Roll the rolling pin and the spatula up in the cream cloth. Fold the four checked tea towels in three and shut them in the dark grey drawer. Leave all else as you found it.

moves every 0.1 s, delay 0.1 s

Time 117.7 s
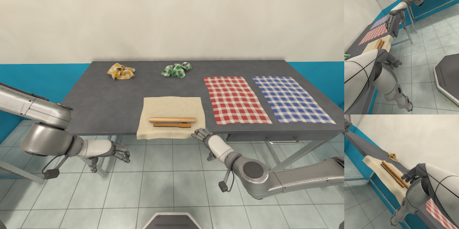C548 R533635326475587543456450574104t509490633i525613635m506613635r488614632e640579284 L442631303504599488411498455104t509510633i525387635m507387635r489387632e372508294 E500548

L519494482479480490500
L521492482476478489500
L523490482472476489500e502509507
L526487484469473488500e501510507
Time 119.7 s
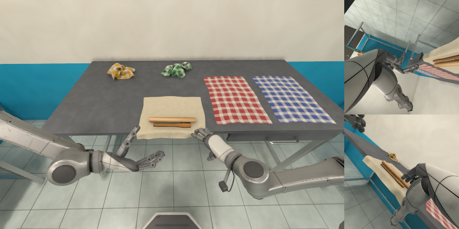C548 R533635326475587543456450574104t509490633i525613635m506613635r488614632e641579284 L479606316562490578432444547104t509510633i525387635m507387635r489387632e369539302 E500548

L491518512454472475500e499519499
L491518509457473475500e499519498
L491517507461473475500e499517499
L491518505464474476500e498518497
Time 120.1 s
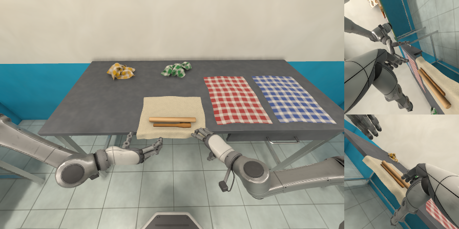C549 R533635326475587543456450574104t509490633i525613635m506613635r488614632e640579284 L474616323529534590404505529104t509510633i525387635m507387635r489387632e368547302 E500548

L492517504467475476500e497516497
L492516503470476477500e498516496
L492514503474478478500e498513496
L493513502478479480500e498512498
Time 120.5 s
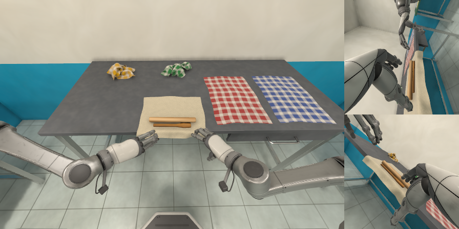C549 R533635326475587543456450574104t509490633i525613635m506613635r488614632e641579284 L469625325517568571412543480104t509510633i525387635m507387635r489387632e367554301 E500548

L493512501480481482500e499511497
L494511500483483485500e500510498
L494509500486485487500e501509498
L495507500489487489500e500508498
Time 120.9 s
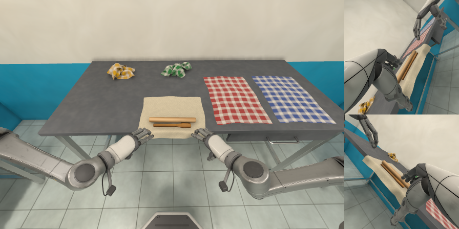C548 R533635326475587543456450574104t509490633i525613635m506613635r488614632e641579284 L466631325520583553437552442104t509510633i525387635m507387635r489387632e366559299 E500548

L496505500492489491500e500507499
L497504500494492493500e502504501
L498502500496495496500e499502499
hold
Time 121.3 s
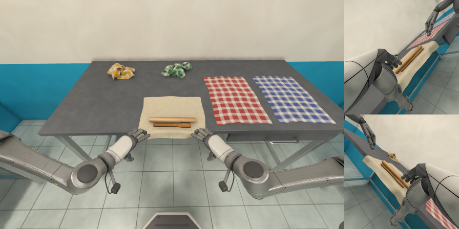C548 R533635326475587543456450574104t509490633i525613635m506613635r488614632e641579284 L465634325524586544455550426104t509510633i525387635m507387635r489387632e366562299 E500548

hold
R499501499506503502500t500502500i500497501m500498500r500498500 L501502499506497498500t500498501i500503501m500503500r500502500
R498504500511505504500t500506502i500495502r500495500 L503505499512494497500t501496501i500504501m500502500e509531503
R496506500514506504500t500516503i500489503m500495501 L505506500514494497500i500504501m500504500r500504500e514536504
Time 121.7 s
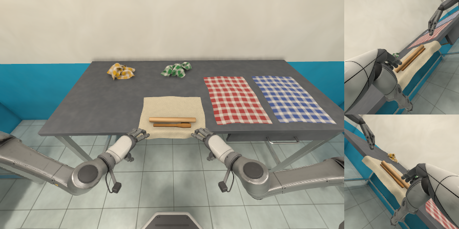C548 R532635326475585546457447574104t509491633i525612635m506612635r488613632e640581283 L465635325525585547459553425104t509510633i525388635m507388635r489388632e366565298 E500548

R496506501514506504500t500503500i500497500m500497500r500499500 L506506501514494497500t500491502i500504501m500501500r500505500e515536503
R495507501514506504500t500499499i500499499m500495500r500497500 L506507502514494496500t500499500i500500499m500501500r499500500e516537500
R495508502514506503500t499499499i500503499m500499500r500495500 L507508502514493496500t500498499i500503499m500504500r500502500e517537500
R495509503514507503500t500518501i500491501m500494500r500495500 L508509502514493496500t500499499i500503499m500505500r500504500e520537500
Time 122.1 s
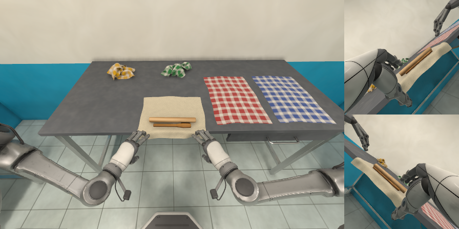C548 R531637327475572564467431565092t510498635i525605636m506607635r489609632e636594280 L467637327523572565469569435095t510503635i525393636m506391635r489392632e372580299 E500548

R495510503513507504500t500500499i500498500m500497500r500499500 L509510503514494497500t500497500i500505500m500505500
R494510503513506504500t500498499i500499499m500495500r500498500 L509510504514494497500t501496500i500504500m500505500r500504500
R494509504514506503500t499496499i500501499m500496500r500496500e479525500 L508510504513493497500t500491501i500505501m500502500r500506500e518534491
R493509504514506503500i500498500m500496500e478524501 L508509504513493496500t500501500i500502500m500501500r500501500e516535485
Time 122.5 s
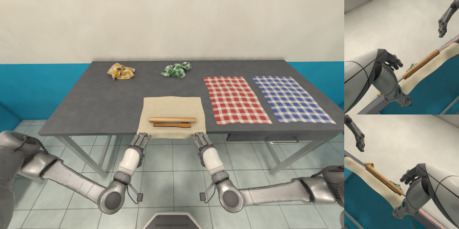C548 R529641330478556580478417552084t511502634i525602636m506603635r489604632e628606278 L470641329520556581479583448087t510500634i525398635m506397635r489396632e381596298 E500548

R493510504513506504500t501503500i500496500m500496500r500495500e477524500 L509509504514494496500t500499500i500504500m500503500r500502500e516535482
R494510504513506504500t501503500m500496500r500496500e476523499 L509510503514494497500t500499499m500505500r500504500e516534481
R494509504513506504500t501503500i500497500m500496500r500495500 L508510503513494497500i500504500m500505500e518532480
R494509504513507503500t501503500i500497500m500496500r500496500 L508509504513494497500t501497500i500504500m500505500r500504500e519530481
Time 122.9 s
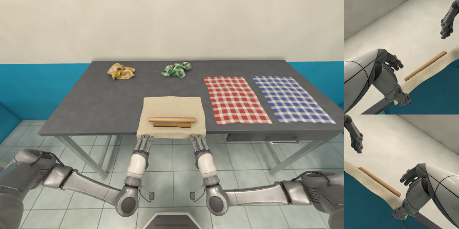C548 R526644332483537591487407535077t511505634i524598636m506597635r489598631e618616278 L474644332514537592488593465079t511497634i525403635m506401635r489401632e388611291 E500548

R495509503513507503500t501503500i500497500m500496500r500495500 L507508504514494496500t501495500i500505500m500505500r500505500e521528481
R495508503513506504500t501503500i500497500m500496500 L506508503514494496500t501495500m500505500e522526481
R495506503514506504500t501504500i500497500m500496500r500496500 L506507502513494497500t501496500i500504500m500505500r500505500e523524482
R496505502514506503500i500496500m500497500r500497500e474518493 L505506502513493497500t501495500i500503500m500504500r500504500e523522483
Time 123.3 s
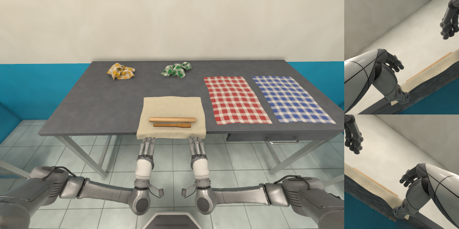C548 R524648334491517598495402517069t512508634i524595636m506592635r489593631e607625277 L477648334506516598495599484068t512492634i525408635m506407635r489407632e397623282 E500548

R497505501512506503500t501504500e477518488 L504505501512494497500t500490500i500505500e523520485
R498503500507504502500i500496500e485511491 L503503500507496498500t500499500i500501500e514512491
Rt500509500i500496500m500497500 Lt500501500
Rt501516498i500492499m500495499 L500499500500500500500
